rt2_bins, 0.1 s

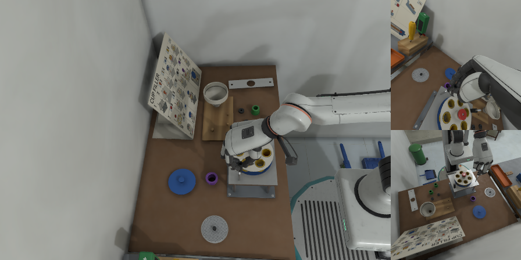R 570 -2 268, 0 0 -100, 100 1 0, 6, tips 21 54 176, 34 81 178, 9 82 177, -14 61 79, -31 59 72. Base. Camera 596 445 1173, 13 -53 -84, -99 -8 -10

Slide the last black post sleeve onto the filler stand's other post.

0 128 128 128 128 128 128 255 128 128 128 128 128 128 128 128 128 128 128 128 128 128 128 128 128 128
